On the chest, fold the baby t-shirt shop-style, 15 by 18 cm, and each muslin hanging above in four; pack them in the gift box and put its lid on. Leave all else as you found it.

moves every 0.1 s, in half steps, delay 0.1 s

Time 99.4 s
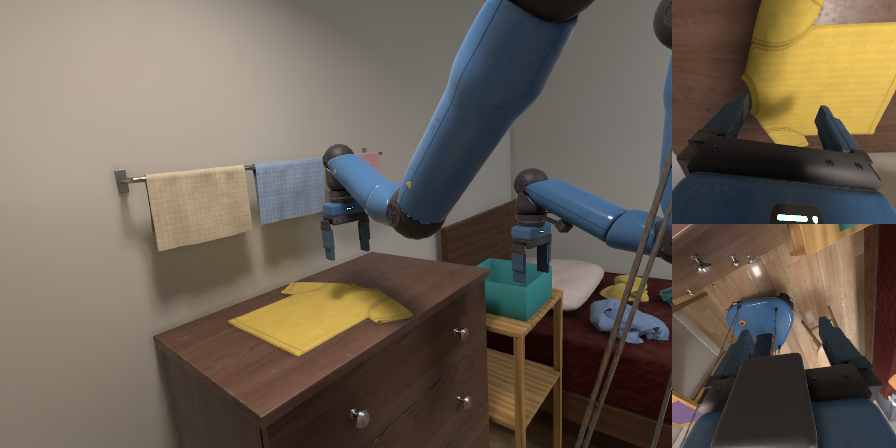C510 R615587479500600500584500554094e647550409 L501562479500600500416500446094e531526409

hold
R500494500 L500494500
R500480500e500482500 L500482500e500482500
R500468500e500466500 L500468500e500468500
R500468500e500464498 L500468498e500466498
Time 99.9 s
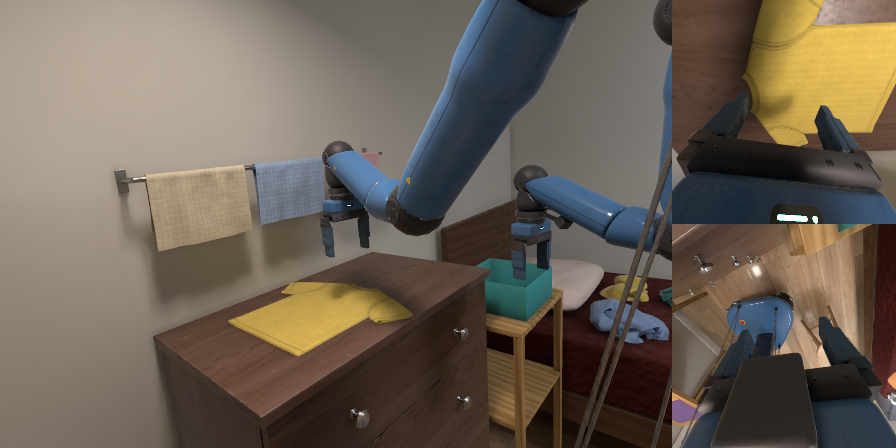C510 R615584480500600500584500554094e647549409 L501559479500600500416500446094e531525409

R500480498e500478498 L500480498e500478498
hold
hold
hold
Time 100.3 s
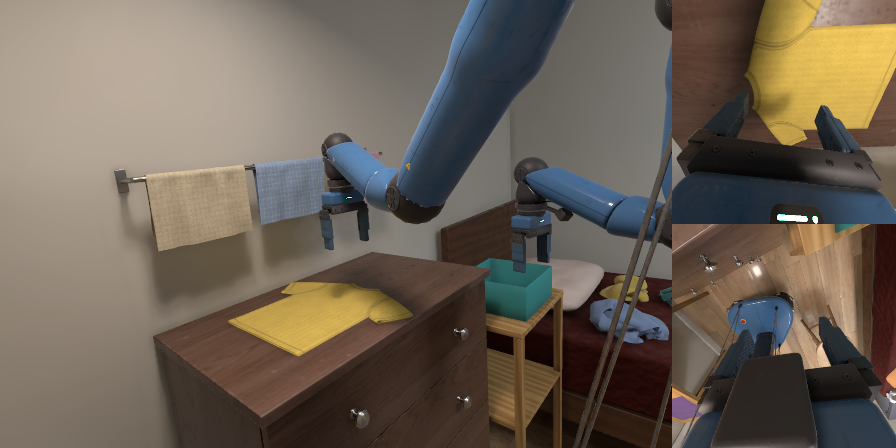C510 R615581479500600500584500554094e647544409 L501555479500600500416500446094e531520409

hold
hold
B501502502
B506508509
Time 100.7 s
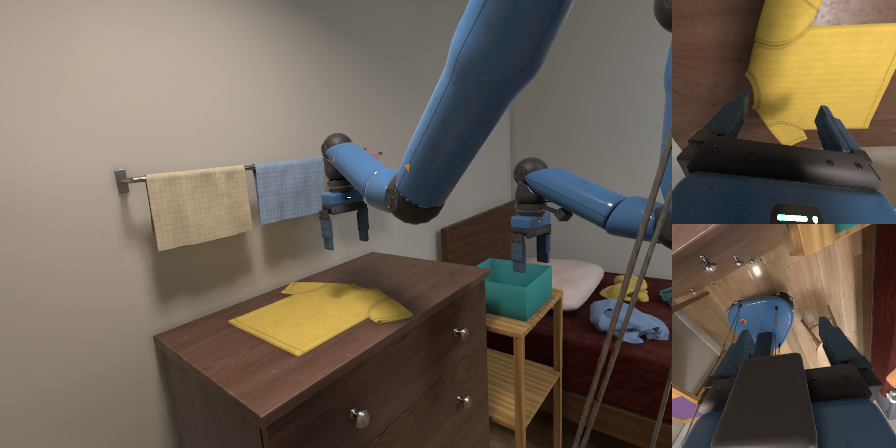C510 R615581480500600500584500554094e647544409 L501555479500600500416500446094e531520409

B514517518
B520526527
B524533534
B527536539
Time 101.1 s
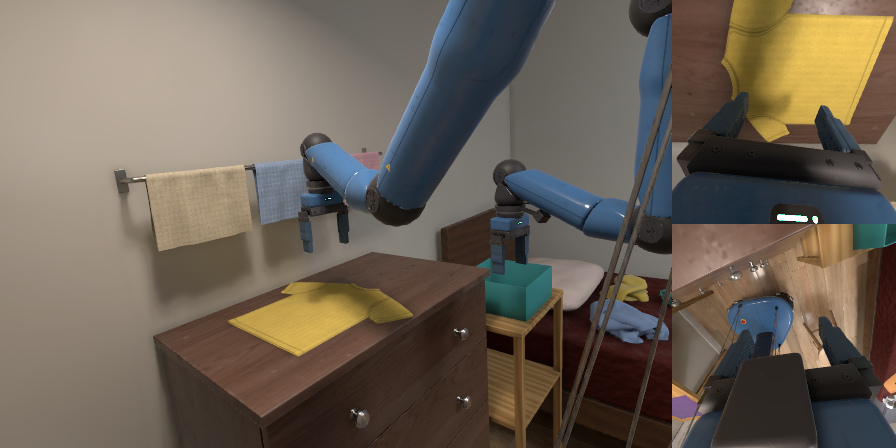C510 R598581480499600500581501559094e636544412 L485554472499600500419499441094e521520405

B528537540
B526535537
L510494498 B522530531
B517522524
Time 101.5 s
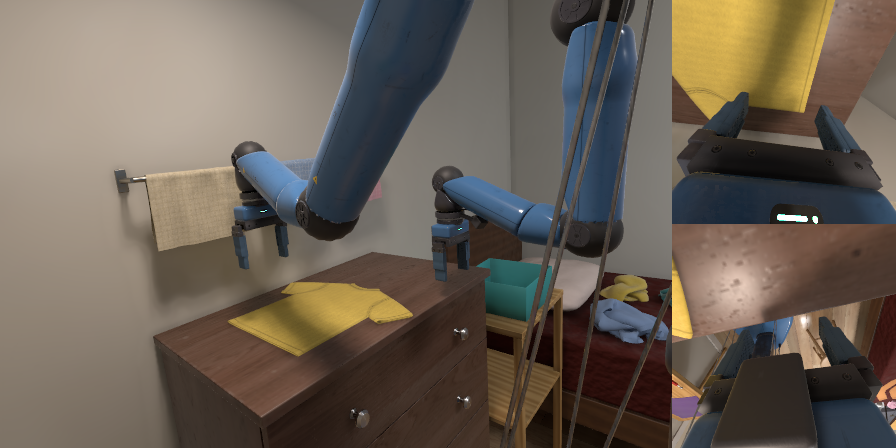C510 R562581479501600500573500568094e610544415 L450556458501600500427500432094e496520395

B510513515
hold
hold
hold
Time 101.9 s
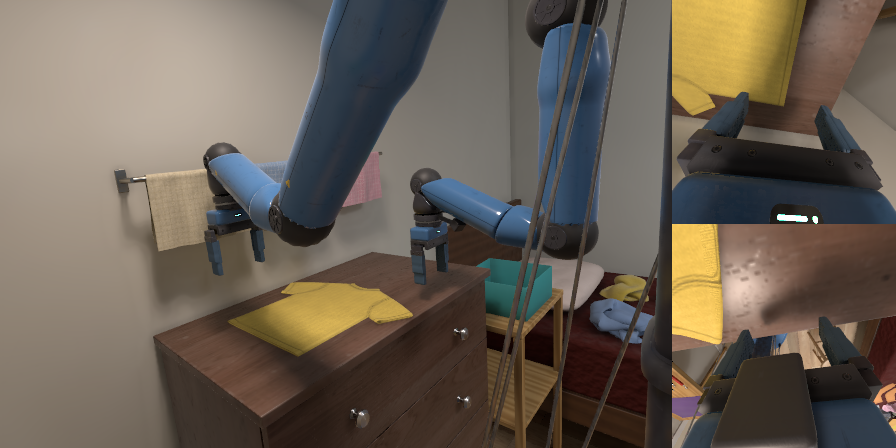C510 R552581477501600500571499571094e599544416 L441556452501600500429500429094e487520390

hold
hold
hold
R494498496500496500500 L498504496500506500500
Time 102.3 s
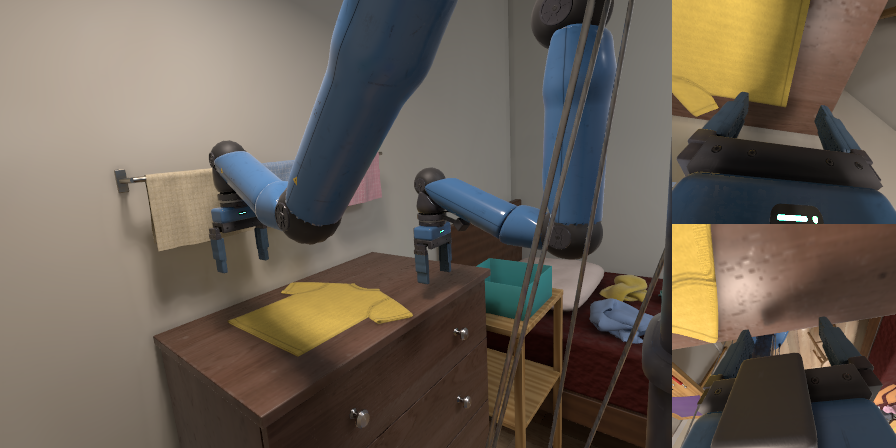C510 R554581477500600500571500571094e600544416 L443555452500600500429500429094e487520390

R494498492500494500495 L508506492500514500495
R494498490500492500500 L516508489500522500500
R494498490500488500491 L517510485500528500492
R489498488500486500500 L517512483500532500500
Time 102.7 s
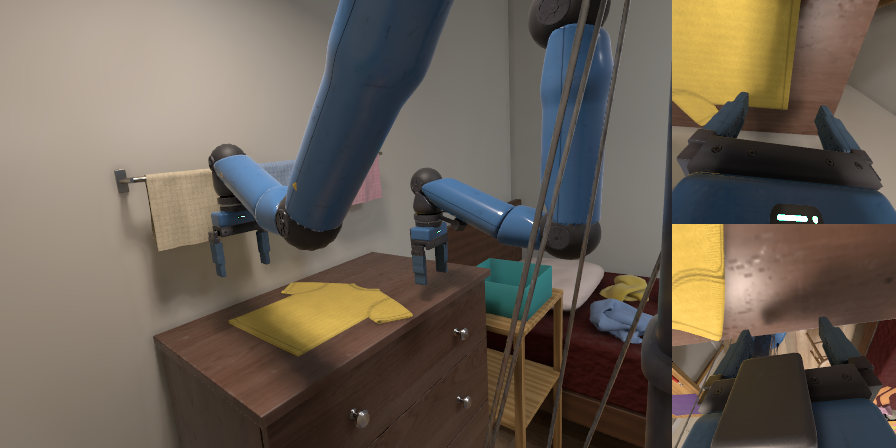C510 R551580476500600500567500574089e600544416 L444557450500600500421500439094e488522389

R485498485500486500496 L515514483500534500494
R481496483500486500500 L513514483500534500500
R481496485500484500496 L513514481500534500496
R483498485500482500500 L515514481500534500500
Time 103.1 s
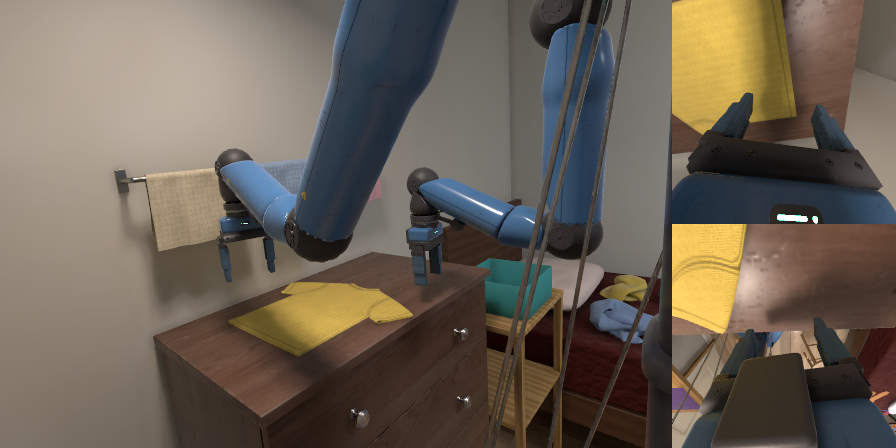C510 R548580472500600500558500581077e600544416 L448560447500600500408500461079e491525385

R483498483500482500495 L517514483500534500497
R483498481500482500500 L517512483500534500500
R481498481500482500495 L517514483500534500496
R481498481498480500500 L515514483500534500500
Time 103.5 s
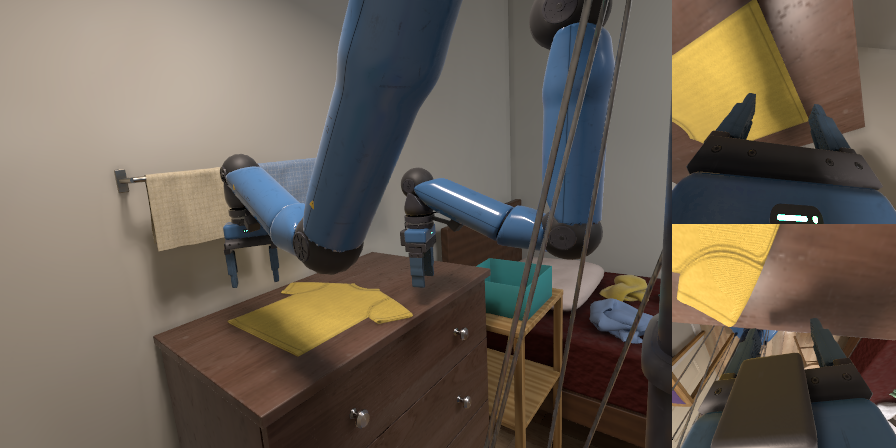C510 R544579469501600501546499589067e600544416 L451563443500600500401500487072e494529381

R479498481498480500496 L515514483500534500497
R481498481500482500500 L515514483500534500500
R481498483500482500496 L515514483500534500496
R483498483500482502500 L517514483498534500500
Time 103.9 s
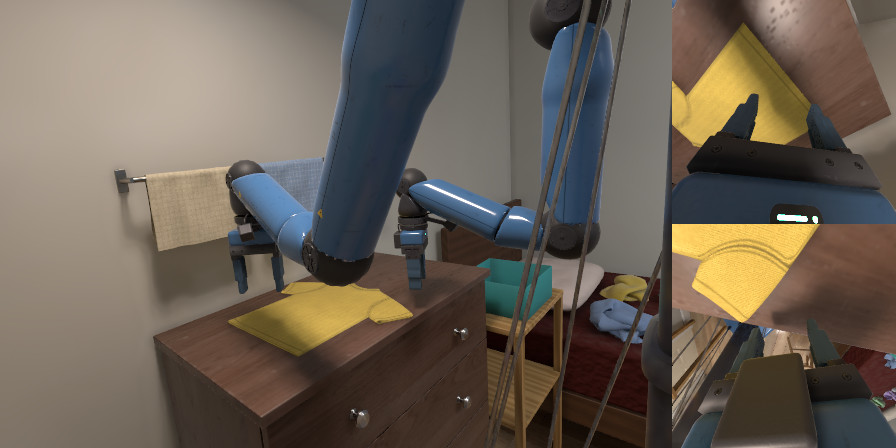C510 R540579464501600500532499595059e599544416 L454566439500600501401500514065e497532377

R483498483500482502496 L517514483498534500497
R485500483500484500500 L515514481500534500500
R485500485500484500497 L515514481500534500496
R485500485498484500500 L515514481500534500500
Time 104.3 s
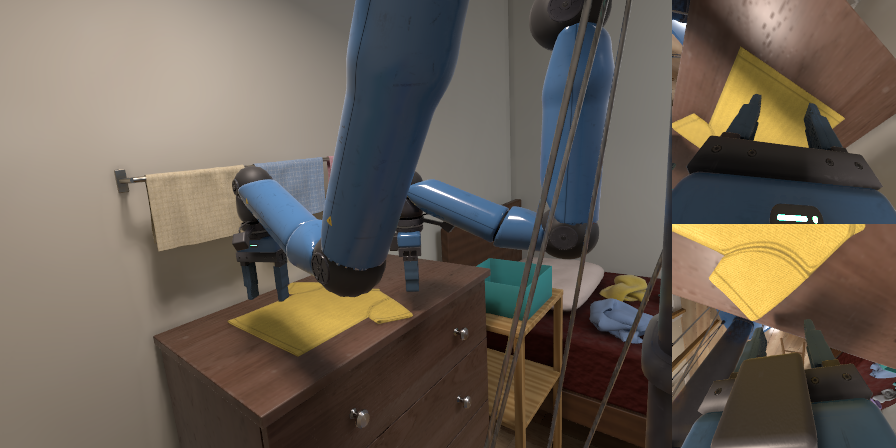C510 R536579461500600501519499598052e599544416 L458569435500600500408500540058e501535373

R483500487498486500496 L515514483500534498497
R483502487500486500500 L515514483500534498500
R485504485500484500497 L515514483500532500496
R485504483500484500500 L515514483500532500500
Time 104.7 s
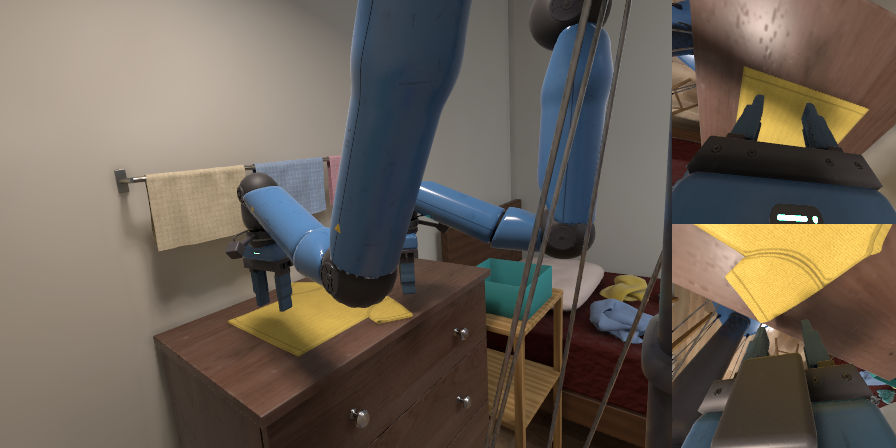C510 R533579457501600500508500600045e598544417 L462573432501600500422500562051e504537369

R483504483500484500497 L515514483500534500497
R483504485500482500500 L517514481500534500500
R483506485500484502497 L515514481500534500496
R483506485500484502500 L515514483500534500500
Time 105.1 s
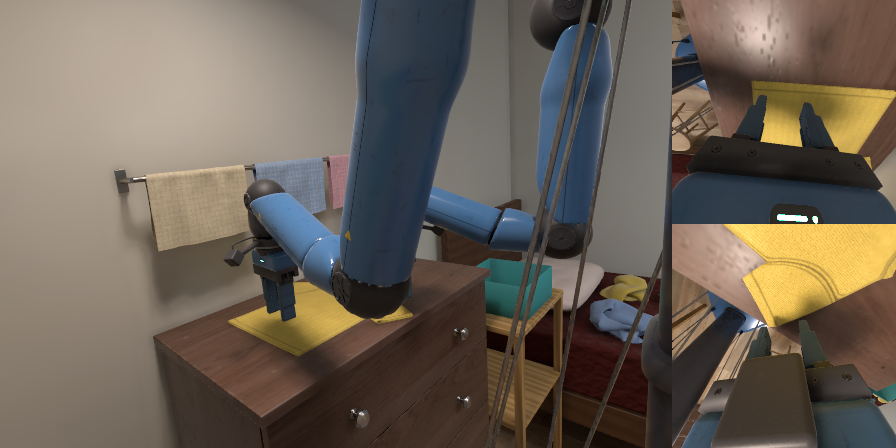C510 R529581454501600500495500600039e597544418 L465576428500600500441500580044e507539364

R485506485500484500497 L515514483500534500497
R485506487500486500500 L517514483500534500500
R487506487498488500500 L517514483500534500496
R489504488498488500500 L515514483500534500500
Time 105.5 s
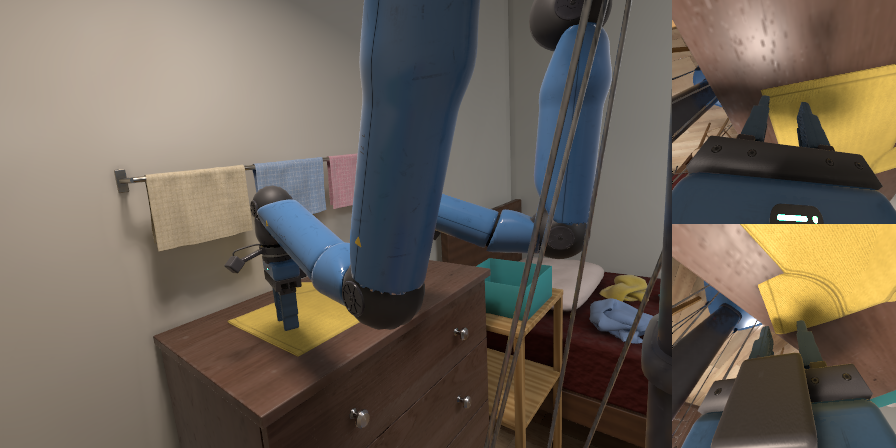C510 R526582451500600500483500599036e596544418 L469579424500600500464500593037e510541360

R490504490500490500497 L515514483502534500497
R492504490500492500500 L515514483500532500500
R494504492500492500500 L513512485500530500500
R496502496 L511508487500524500500
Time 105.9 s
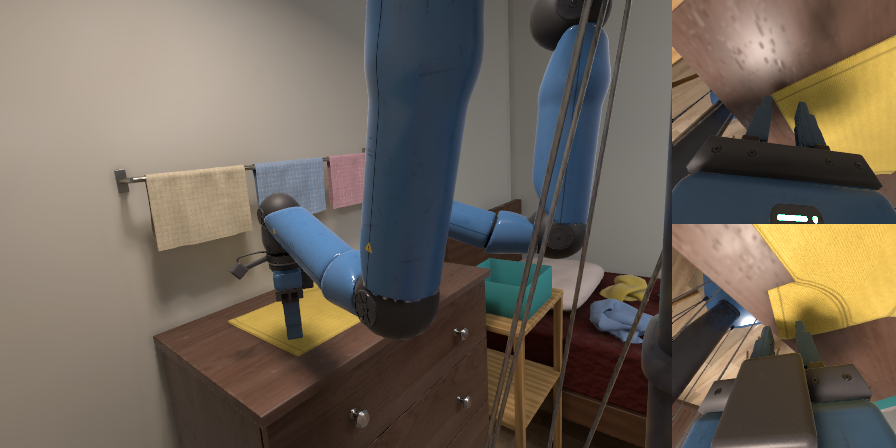C510 R524583448500600500476500597033e595544418 L472582420500600500489500599034e513542355

R496500498500498500500 L510506492500516500500
R498500498500498500500 L504504496500508500500
hold
hold
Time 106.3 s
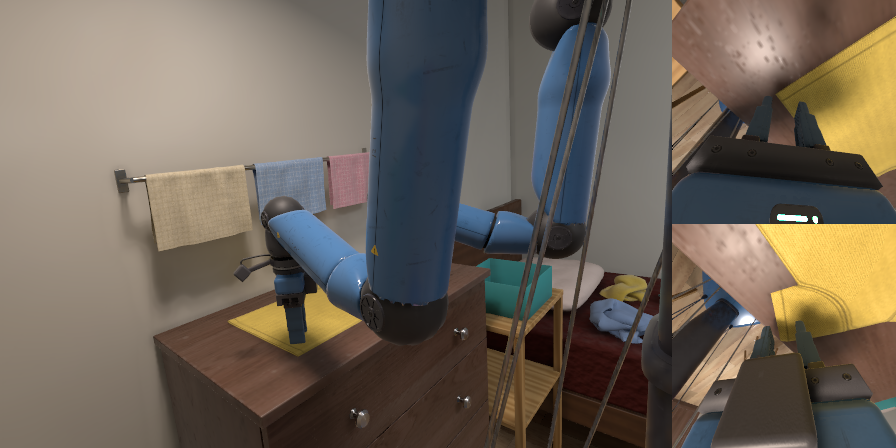C510 R523583448501600500474500597033e595544418 L473584419500600500500500600034e515543353

L500500500500500500500
hold
hold
hold
R502498500
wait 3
R498506500 L502504500
R498512502500502500500 L500510502
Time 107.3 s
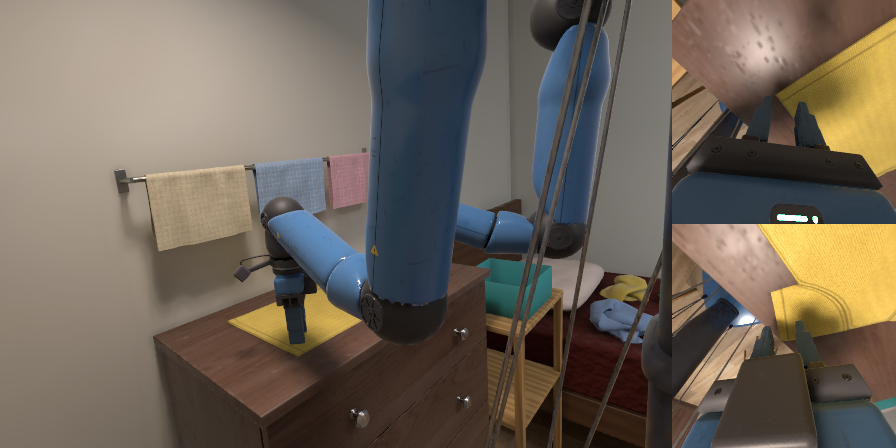C510 R523583448500600500474500597033e595544418 L473584419500600500500500600034e515543353

R496516504 L500514504
R496518504500504502500 L500516506
R494518504 L500518508
R496518504500502500500 L500518506
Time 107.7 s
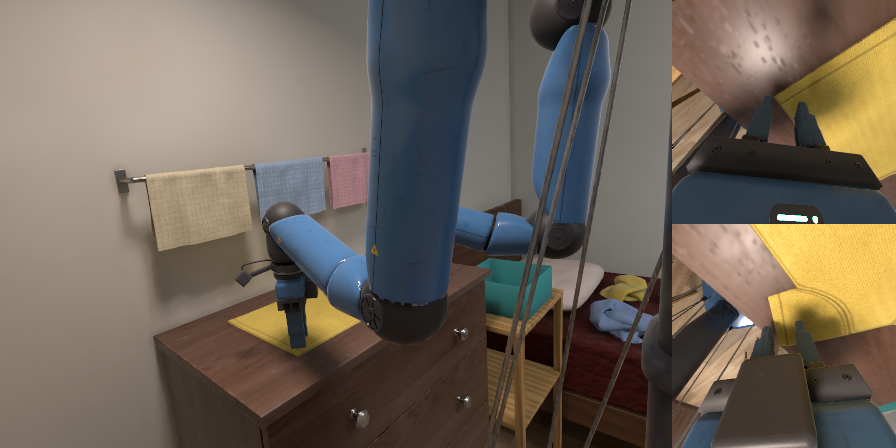C510 R522587448500600500476500597033e595544418 L474587420500600500500500600034e515543353

R496516504500502500500 L500516504
R498514502 L500512502
R498510500 L500508502
R500508500 L500508500
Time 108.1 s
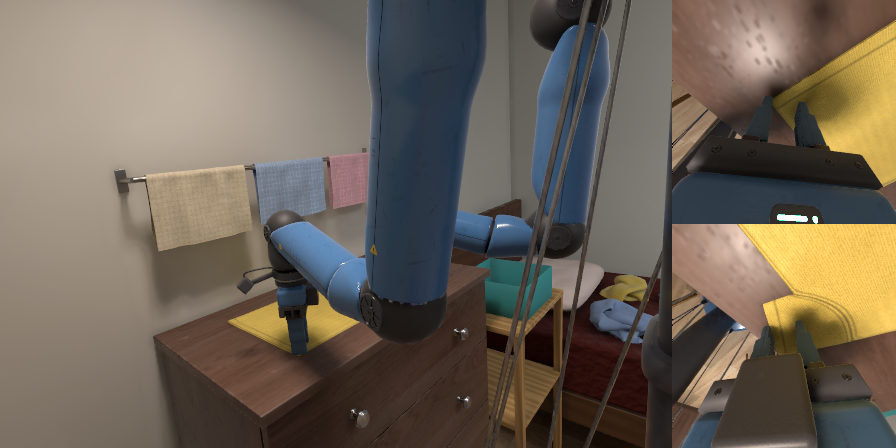C510 R522591449500600500477500597033e595544418 L473590421500600500500500600034e515543353

R500506500500500500497 L500508500
R500506500500500500509 L500506500500500500497
R500508500 L500506500
R500510500 L500508500
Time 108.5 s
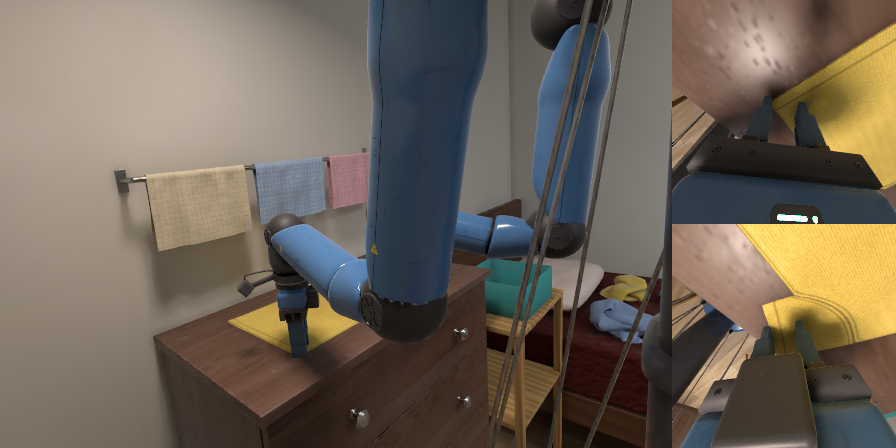C510 R522591449500600500477500597032e594544418 L473592421500600500500500600034e515542353

R500512500 L500508500498500500508
hold
hold
hold
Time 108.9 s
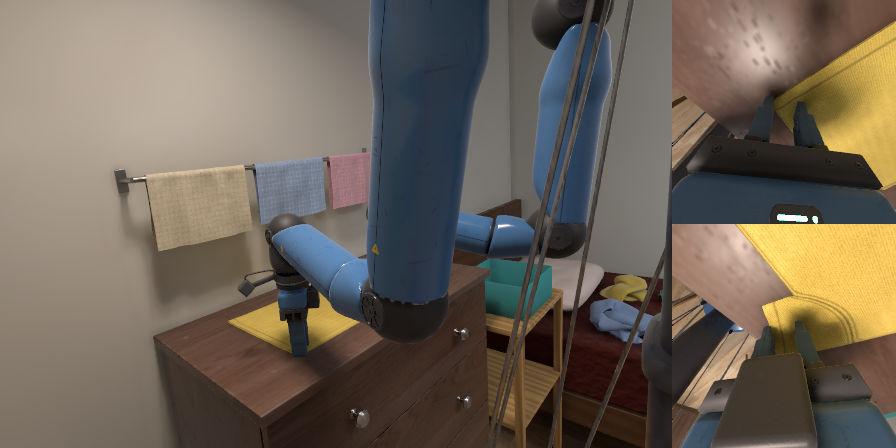C510 R522591449500600500477500597032e594544418 L473592421500600500500500600031e515542353

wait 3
R500508502500500500495 L500506502500500498496
R500506504500500500490 L500504504500500498490
R500504506 L500502504498500500490
R498504508500500500490 L500502506498500500490
R498506508500500500496 L500504506
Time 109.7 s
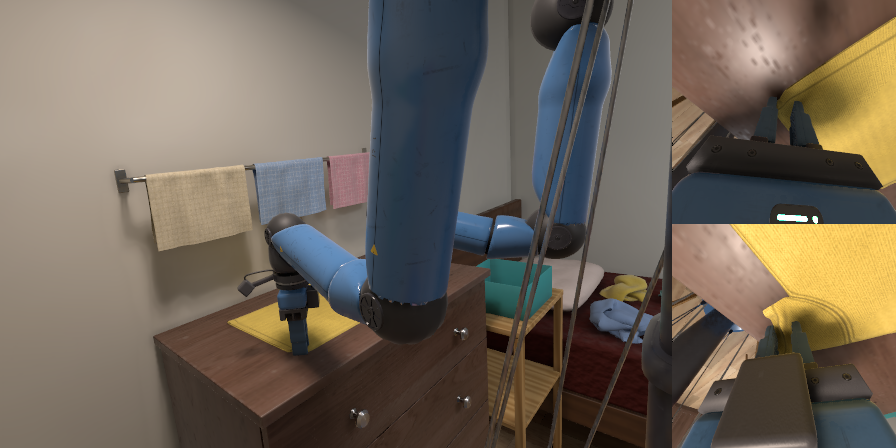C510 R521591450499600500477500597022e594544418 L473592421500600500499500600022e515543354

R500504506500500500493 L500504506500500500491
R500504506 L500502506
R498506506500500498496 L500502506500500500497
R498504506 L500504506
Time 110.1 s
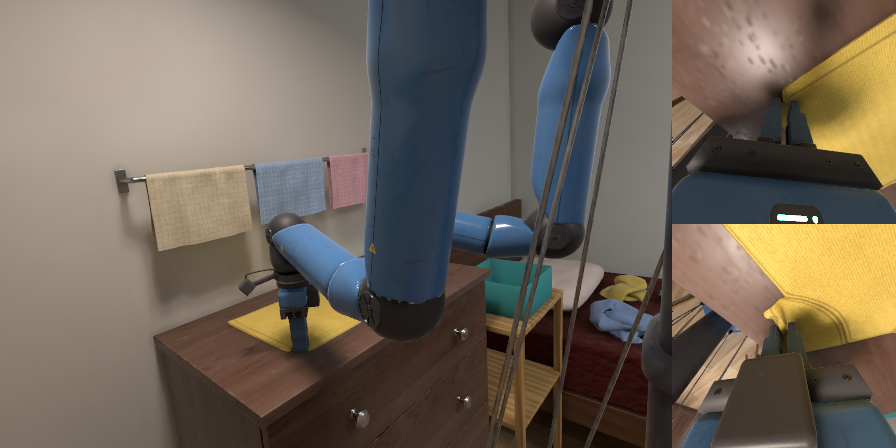C510 R521591451499600500477500597013e594544419 L474592422500600500499500600012e514542354

R500504506500500500497 L500504506500500500497
R500506506 L500502508
R500506506500500500503 L498502506498502500504
L498504504
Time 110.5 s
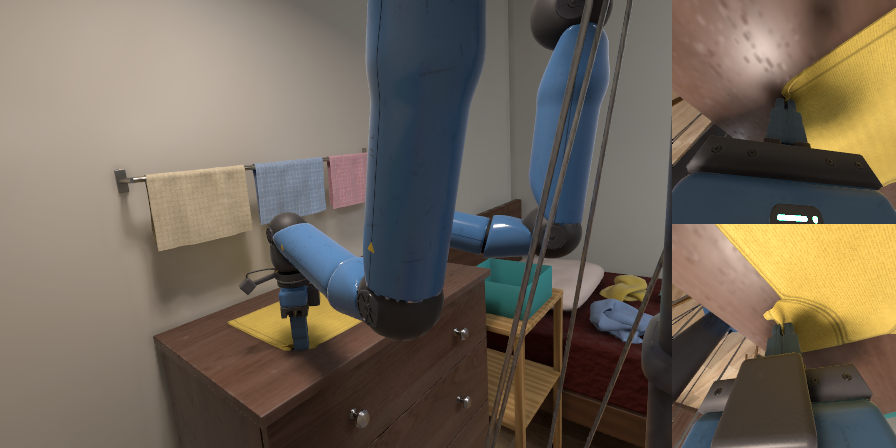C510 R521591452500600500477500597005e593544419 L474592424500600500499500600003e514542355

L500504502500500500500
hold
R500504502500500500495 L500504502500500498495
hold
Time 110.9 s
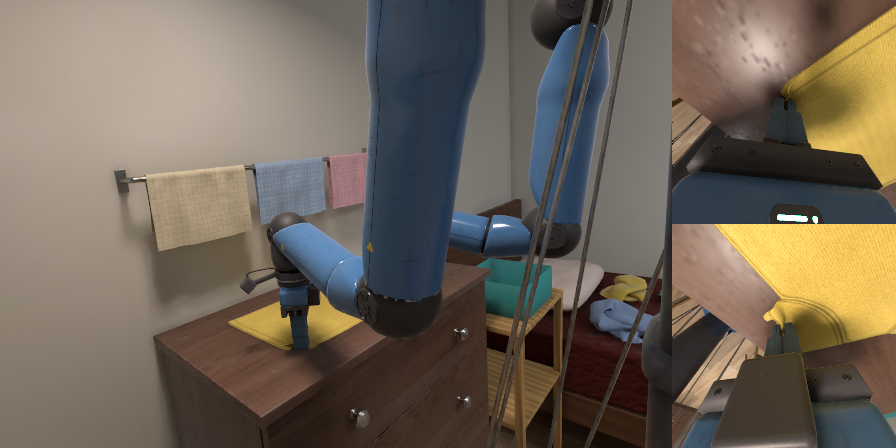C510 R521591452499600500477500597006e593544419 L474592424499600500500500600004e514542356

L500504500500500500500
hold
hold
hold
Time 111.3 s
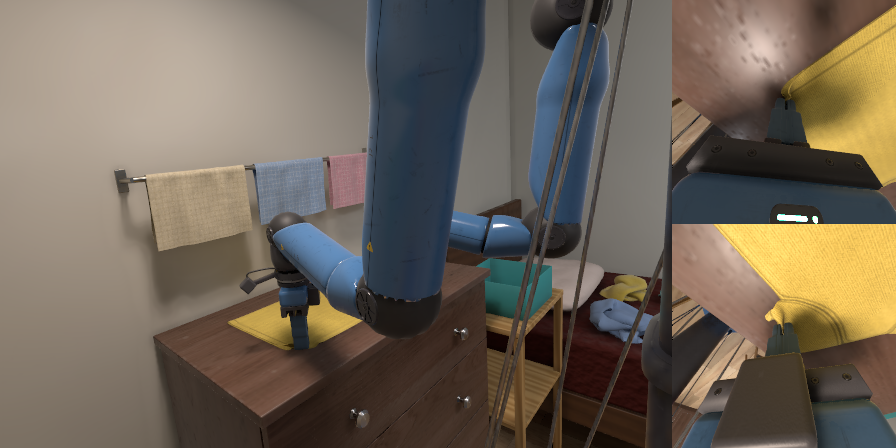C510 R521591452499600500477500597004e593544419 L474592424500600500500500600002e514542356

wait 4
R500500500 L500498500
R502496500 L500494500
R502494500 L500492498
R504490498 L502488498
R506490494 L506490494
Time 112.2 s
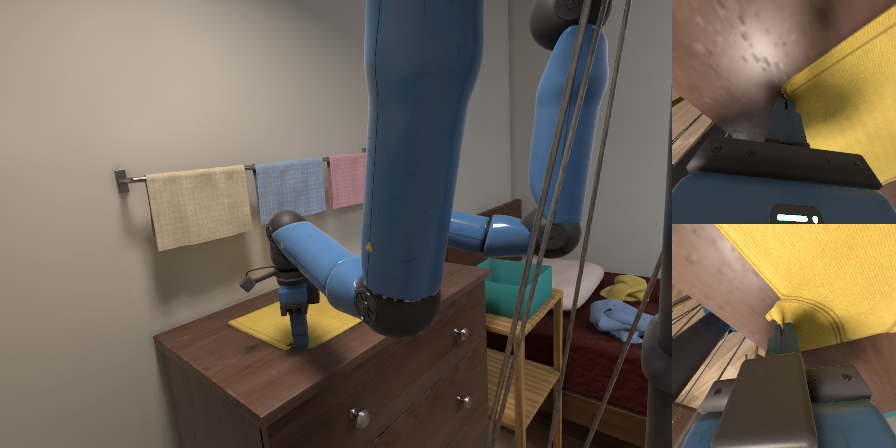C510 R521591452499600500477500597004e593544419 L474591424500600500500500600002e514542356

R510492490 L510492492
R513494487 L513494487
R515494485 L515494483
R517494481 L517496481
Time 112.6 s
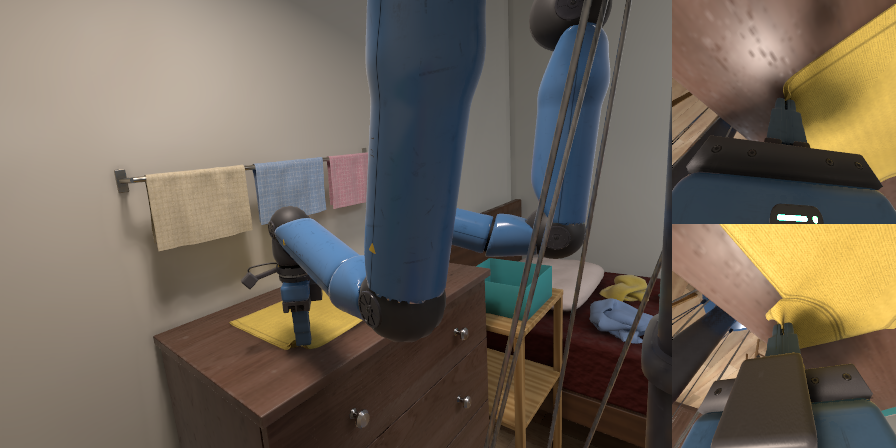C510 R523589451499600500477500597004e595544418 L476589422500600500500500600002e515542354

R519494479 L519498481
R519496481 L519496481
R517496483 L517496483
R511498487 L511498487
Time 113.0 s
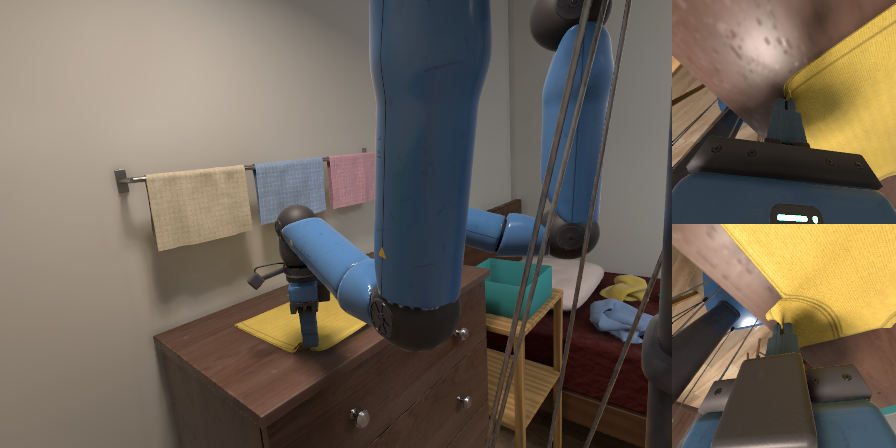C510 R527588447499600500477500597004e600544416 L480588418500600500500500600002e518543349

R508500494 L508500492
R504500498
hold
hold
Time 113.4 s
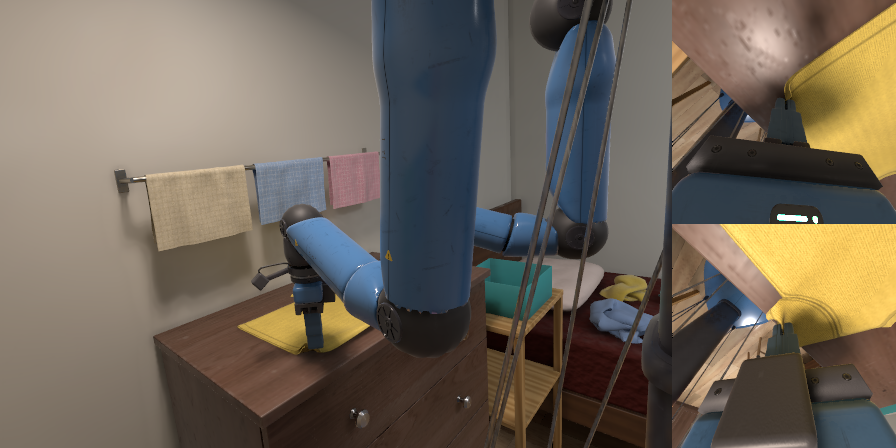C510 R529587445499600500477500597004e602544415 L482588416500600500500500600002e519544347

hold
hold
R504500496 L504498496
R508500492 L508500494
R511498487 L512500489
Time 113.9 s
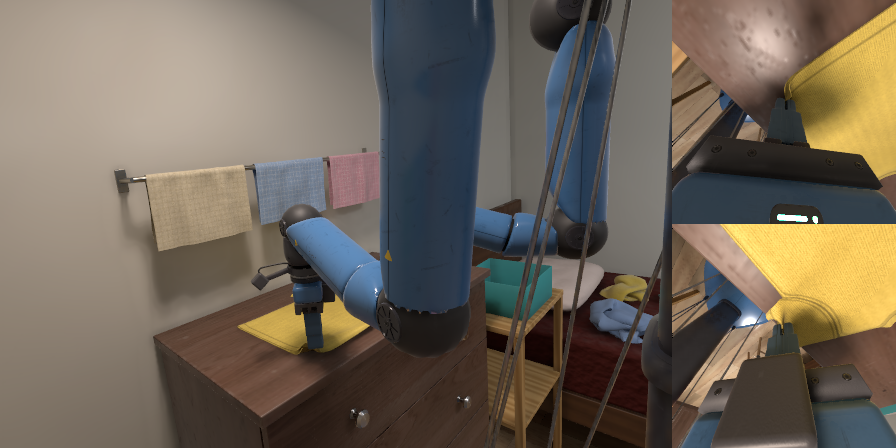C510 R529587445500600500477500597004e602544415 L482588416500600500500500600002e519544347

R513498485 L513500485
R515500485 L515500483
R515500485 L515498483
R515500485 L515500483
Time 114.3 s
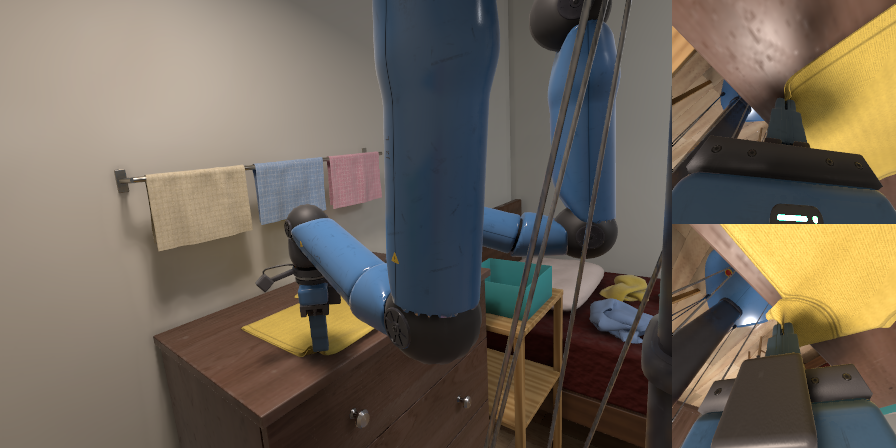C510 R532587442499600500477500597004e606544414 L484588413500600500500500600002e521544344

R515500483 L515500485
R515500483 L515500485
R515500485 L515500485
R512500489 L512500489
